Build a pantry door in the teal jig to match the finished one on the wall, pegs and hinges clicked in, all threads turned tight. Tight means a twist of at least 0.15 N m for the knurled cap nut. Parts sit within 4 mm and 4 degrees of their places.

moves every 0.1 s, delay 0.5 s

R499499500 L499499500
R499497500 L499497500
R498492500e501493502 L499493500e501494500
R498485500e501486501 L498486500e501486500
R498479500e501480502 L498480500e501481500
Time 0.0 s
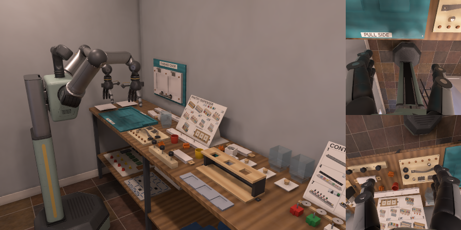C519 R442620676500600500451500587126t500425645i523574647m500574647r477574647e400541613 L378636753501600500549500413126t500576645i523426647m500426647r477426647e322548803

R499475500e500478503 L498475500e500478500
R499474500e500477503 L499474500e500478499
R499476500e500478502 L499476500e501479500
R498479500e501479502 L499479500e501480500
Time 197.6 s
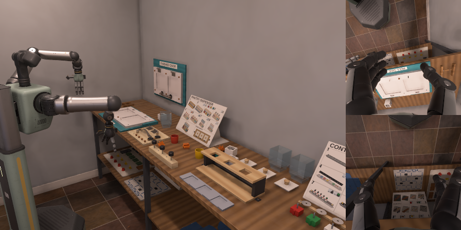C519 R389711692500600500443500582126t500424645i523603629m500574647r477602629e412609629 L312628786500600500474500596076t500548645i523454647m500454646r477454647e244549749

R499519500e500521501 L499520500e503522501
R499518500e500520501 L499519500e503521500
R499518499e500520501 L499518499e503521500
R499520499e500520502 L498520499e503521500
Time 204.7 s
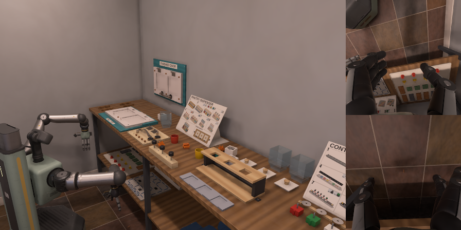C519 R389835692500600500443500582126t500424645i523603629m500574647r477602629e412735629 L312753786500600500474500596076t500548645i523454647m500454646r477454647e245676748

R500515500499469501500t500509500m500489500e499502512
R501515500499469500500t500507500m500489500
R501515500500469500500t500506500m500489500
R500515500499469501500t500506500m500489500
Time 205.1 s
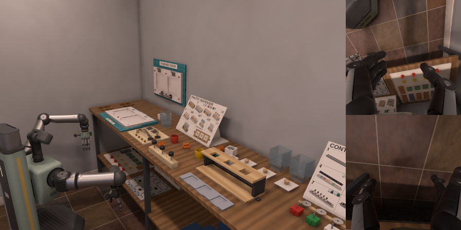C519 R389838692499600500427499568121t500429645i523603629m500568647r477602629e412737630 L312753786500600500474500596076t500548645i523454647m500454646r477454647e245676748

R500515500499468500500t500507500m500489496
R500514501499468500500t500508499m500489491
R500514500499469500500t500508499m500489487e497503514
R500515500499469500500t500509498m500490487e497502513
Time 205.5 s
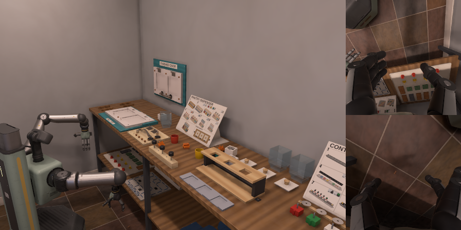C519 R389845693499600497403499523095t500441645i523603629m500554647r477602629e412738634 L312753786500600500474500596076t500548645i523454647m500454646r477454647e245676749

R500515500499469500500t500509495m500490492e497503512
R500515500500469499500t500509492m500490496
R500514500500469499500t500509489m500491499e498511505
R500514500499469499500t500510488e498511505
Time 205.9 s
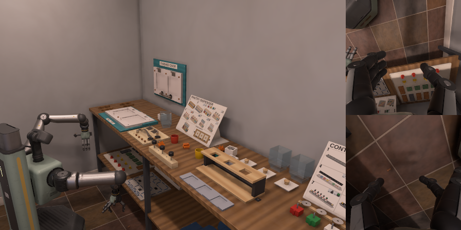C519 R390852693499600495403498476073t500448645i523603629m500539641r477602629e411740639 L312753786500600500474500596076t500548645i523454647m500454646r477454647e245676749

R501514500499469499500t500510491
R501515500499468499500t500509495m500498500
R501515501500469499500t500507499e498513502
R502516501500469499500t500506500
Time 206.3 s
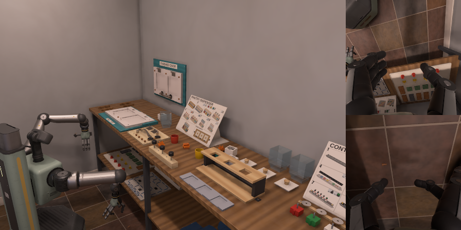C519 R390859693503600494425498434050t500459640i523603629m500527631r477602629e410743643 L312753786500600500474500596076t500548645i523454647m500454646r477454647e245676748

R503517501500470499500t500505501
R504515503500473498500e497512503
R505514503500477498500t500502500e498514499
R506514503500480499500
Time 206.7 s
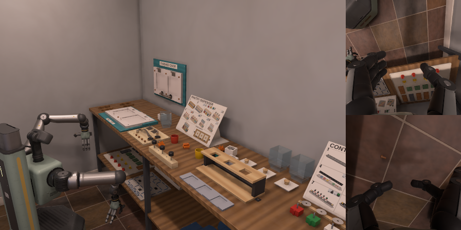C519 R390865693506600494458497410035t500470629i523603629m500523631r477602629e409745646 L312753786500600500474500596076t500548645i523454647m500454646r477454647e245676748

R507515505500481499500
R510516507500482499500e496510505
R513517508500485499500e496514502
R514518509500486498500e495514504
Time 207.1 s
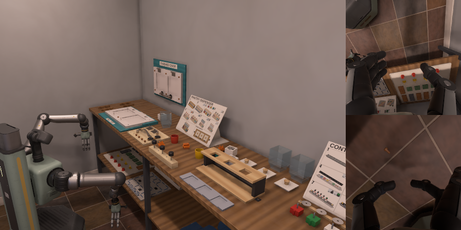C519 R392872694510599497500496400029t500475629i523603629m500522631r477602629e408750647 L312753786500600500474500596076t500548645i523454647m500454646r477454647e245676748

R515518510501486498500
R516517510501487499500e494514507
R516517510500489499500e494515503
R513515509500492499500
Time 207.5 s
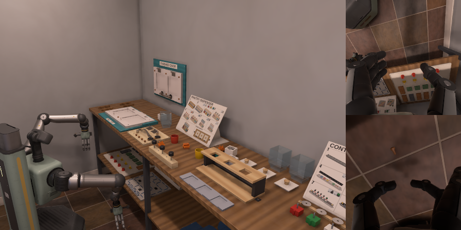C519 R396880696512599499532495405028t500476629i523603629m500522631r477602629e406756648 L312753786500600500474500596076t500548645i523454647m500454646r477454647e245676749

R511512508500494499500
R511510507
R510510506501499499500
R510509507
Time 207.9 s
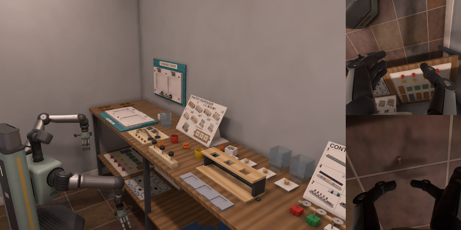C519 R402887700514599502548495413028t500476629i523603629m500522631r477602629e404760650 L312753786500600500474500596076t500548645i523454647m500454646r477454647e245676749

R509507507500500500500
R505504504
hold
hold
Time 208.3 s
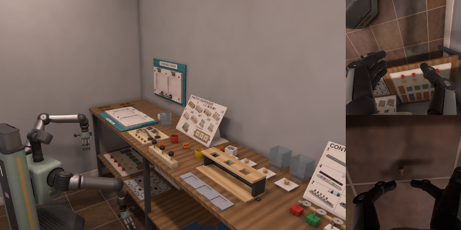C519 R407894704515599502556494418028t500476629i523603629m500522631r477602629e401765653 L312753786500600500474500596076t500548645i523454647m500454646r477454647e245676748

hold
hold
hold
R501499499
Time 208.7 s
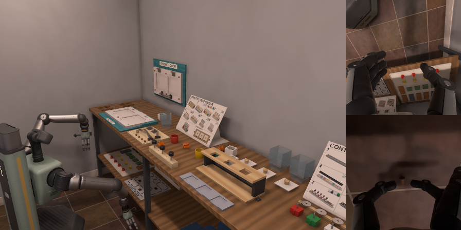C519 R411897706515599503557494418028t500476629i523603629m500522631r477602629e399768656 L312753786500600500474500596076t500548645i523454647m500454646r477454647e245676748

R502499499
hold
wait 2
R499502500500501500500
R498506500500503500500
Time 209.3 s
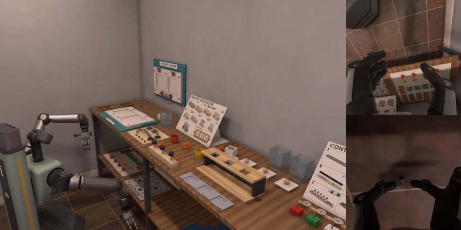C519 R411897706515599503557494418028t500476629i523603629m500522631r477602629e399768656 L312753786500600500474500596076t500548645i523454647m500454646r477454647e245676748

R498508500
R499508500500502500500
R499508500
R499506500
R500504499
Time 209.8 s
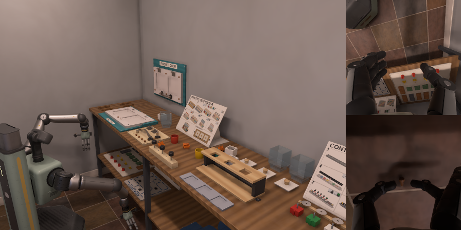C519 R411898706515599503556494417028t500476629i523603629m500522631r477602629e399768656 L312753786500600500474500596076t500548645i523454647m500454646r477454647e245676748

R500504499
R499503500
R499502500
R500501500
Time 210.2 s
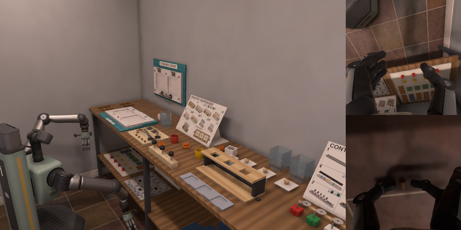C519 R411902706515599502553494416028t500476629i523603629m500522631r477602629e397771657 L312753786500600500474500596076t500548645i523454647m500454646r477454647e245676748

hold
hold
Rt500502501m500496500
Rt500503501m500495500
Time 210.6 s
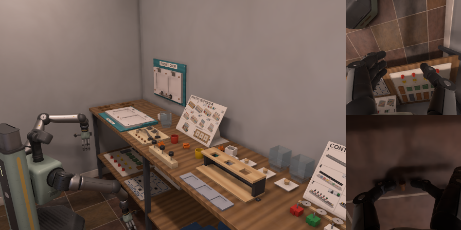C519 R411904706515599502553494416027t500477629i523603629m500522631r477602629e396773658 L312753786500600500474500596076t500548645i523454647m500454646r477454647e245676748

Rm500495500
Rt500503501m500495500
R501501499500500499500t500503501m500495500
Rt500503500m500495500
Rt500503500m500495500
Rt500504500m500495500
Rm500495500
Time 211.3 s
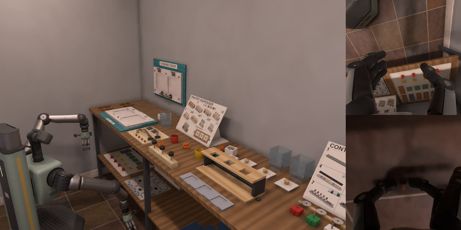C519 R410904706514599503554495416022t500479629i523603629m500518631r477602629e396773658 L312753786500600500474500596076t500548645i523454647m500454646r477454647e245676748

Rt500499500m500499499
Rt500501499i500499501m500497497r500499501
Rt500502499i500495504m500495497r500496504
Ri500493506r500494505
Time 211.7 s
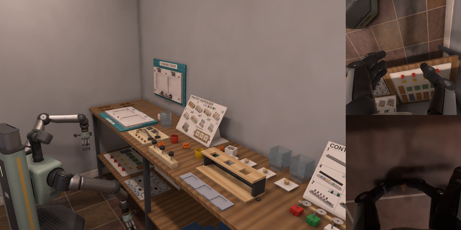C519 R410904707515599503554495416014t500481629i523603629m500512631r477602629e396773658 L312753786500600500474500596076t500548645i523454647m500454646r477454647e245676748

Rr500494505
Rt500503499i500494505r500494505
Rt500504499i500494505r500494505
Rr500494505
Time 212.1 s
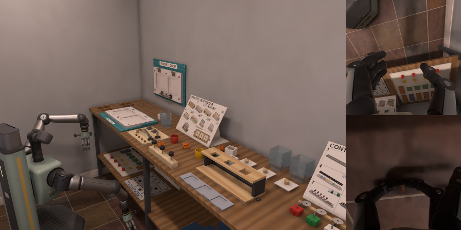C519 R411904706515599503553495416011t500481628i523602629m500510630r477602629e396773658 L312753786500600500474500596076t500548645i523454647m500454646r477454647e245676748

Rr500494505
R500500499
R500499499
R500497500
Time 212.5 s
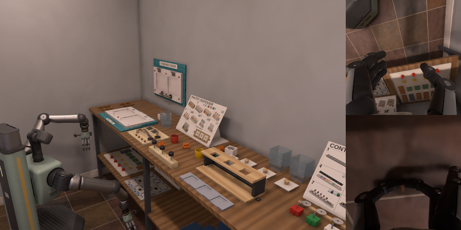C519 R411904706515599503553494416010t500482628i523596635m500509630r477598633e396773658 L312753786500600500474500596076t500548645i523454647m500454646r477454647e245676748

R500496500
R500495500
R500493500
R500491500
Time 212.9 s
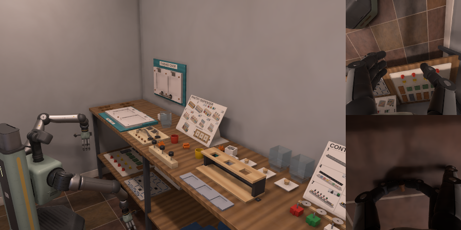C519 R411904706515599502553493416010t500482628i523592638m500510630r477596635e395773658 L312753786500600500474500596076t500548645i523454647m500454646r477454647e245676748

R500490500
R500490500
R500490500
R500492500
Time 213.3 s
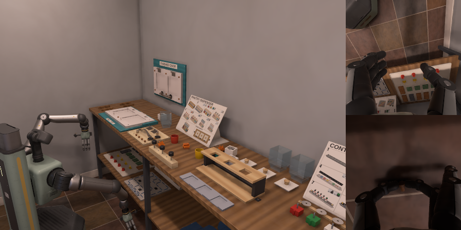C519 R411902706515599503554494416010t500482628i523591638m500510630r477592638e396772657 L312753786500600500474500596076t500548645i523454647m500454646r477454647e245676748

hold
hold
hold
R492494494
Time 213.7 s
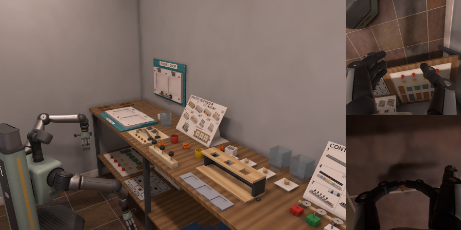C519 R411898706515599503553494416010t500482628i523591638m500510630r477591638e398769656 L312753786500600500474500596076t500548645i523454647m500454646r477454647e245676748

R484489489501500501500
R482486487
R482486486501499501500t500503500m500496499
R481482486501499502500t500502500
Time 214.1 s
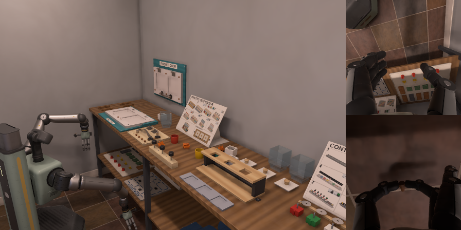C519 R411897706515599503553494416010t500482628i523591638m500510630r477591638e399768656 L312753786500600500474500596076t500548645i523454647m500454646r477454647e245676748

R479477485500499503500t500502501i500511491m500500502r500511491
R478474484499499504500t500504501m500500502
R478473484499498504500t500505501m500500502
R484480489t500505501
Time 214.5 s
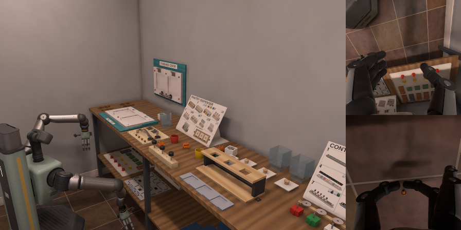C519 R403892701514599504554496416003t500485627i523591638m500506628r477591638e403764649 L312753786500600500474500596076t500548645i523454647m500454646r477454647e245676748

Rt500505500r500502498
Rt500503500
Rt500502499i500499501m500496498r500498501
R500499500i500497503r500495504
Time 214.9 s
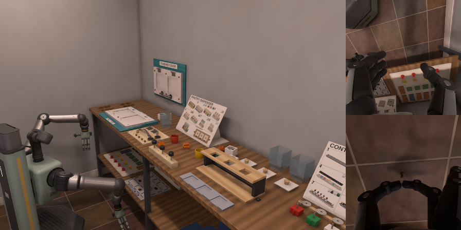C519 R394882694509600504556498417000t500488629i523601631m500505630r477601631e408757641 L312753786500600500474500596076t500548645i523454647m500454646r477454647e245676748

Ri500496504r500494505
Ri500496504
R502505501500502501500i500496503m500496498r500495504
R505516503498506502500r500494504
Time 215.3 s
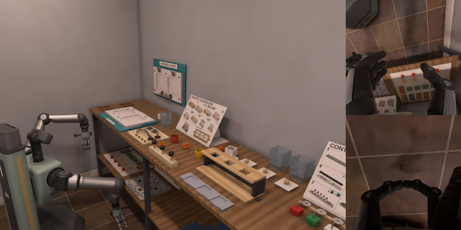C519 R392880693508600504556499417000t500491629i523602630m500505631r477601630e408756641 L312753786500600500474500596076t500548645i523454647m500454646r477454647e245676748

R507526505497508503500i500498501
R508530506497509504500i500497502
R507527504497508504500i500496503
R504522503498506503500i500496503r500499501
R501517502m500497498
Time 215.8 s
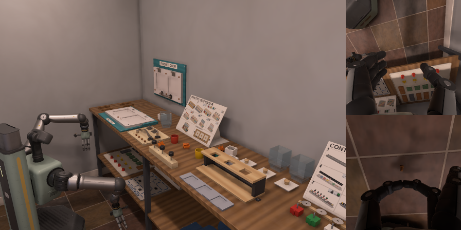C519 R393882693507600503554499416000t500491629i523597634m500505631r477595635e407758642 L312753786500600500474500596076t500548645i523454647m500454646r477454647e245676748

R498514500
R496510498t500501499
R495504498
R495500497
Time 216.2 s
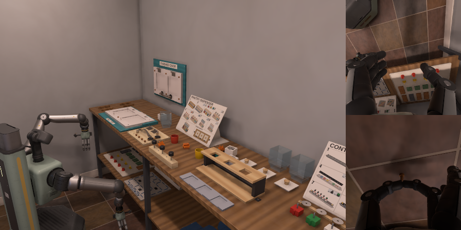C519 R396894695501600498544497410000t500491629i523593637m500505631r477591637e403766648 L312753786500600500474500596076t500548645i523454647m500454646r477454647e245676748

R494499496
R493500497
R494500497
R494499497
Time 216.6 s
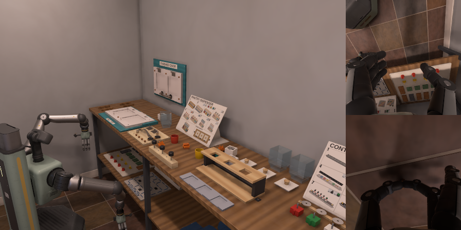C519 R395899695501600497542497409000t500491629i523591638m500505631r477591638e401769649 L312753786500600500474500596076t500548645i523454647m500454646r477454647e245676748

R494499497t500501498m500498498
R495499498
hold
Rt500501499
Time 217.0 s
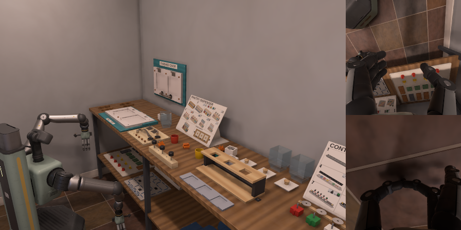C519 R393900694501600498542497409000t500490629i523591638m500505631r477591638e401770649 L312753786500600500474500596076t500548645i523454647m500454646r477454647e245676748

hold
hold
R503494501t500499500i500501499m500500499r500501499
R506491502t500493500i500505496m500507500r500506496
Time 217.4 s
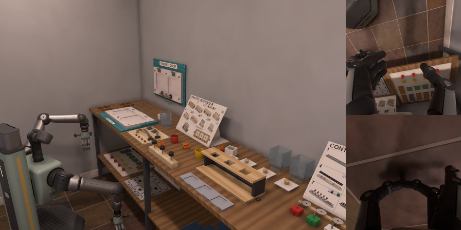C519 R390900693501600498542497409000t500490628i523591638m500505630r477591638e401770648 L312753786500600500474500596076t500548645i523454647m500454646r477454647e245676748

R507494504t500487502i500510492m500516501r500510492
R507498504t500487501i500510492m500517501r500510492
Rr500507494
Ri500504497
Rm500502500
Rt500499500
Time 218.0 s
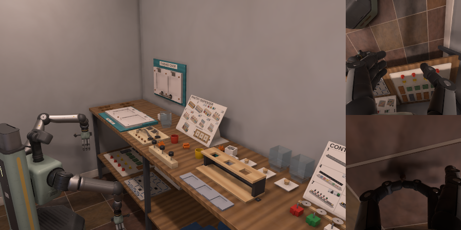C519 R392898694501600498542497409003t500487628i523593636m500507630r477594636e402769648 L312753786500600500474500596076t500548645i523454647m500454646r477454647e245676748

hold
hold
hold
R499502499500496500500
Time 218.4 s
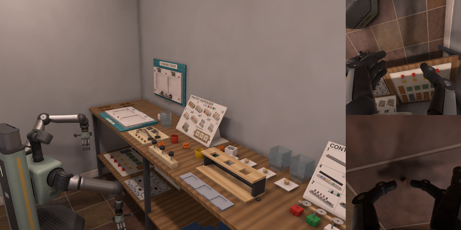C519 R393898695501600498542497409027t500477629i523602629m500522631r477602630e402768648 L312753786500600500474500596076t500548645i523454647m500454646r477454647e245676748

R498505497500491500500
R497506497500488500500
R498505497500489500500
R498506498500493500500
R499507500
R500506500
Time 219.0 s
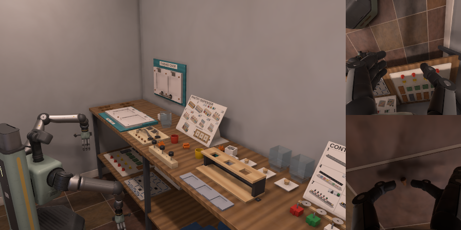C519 R393899694501600498546497411029t500476629i523603629m500522631r477602629e402769649 L312753786500600500474500596076t500548645i523454647m500454646r477454647e245676748

R500505499
R500504500
R500503500
R500501500
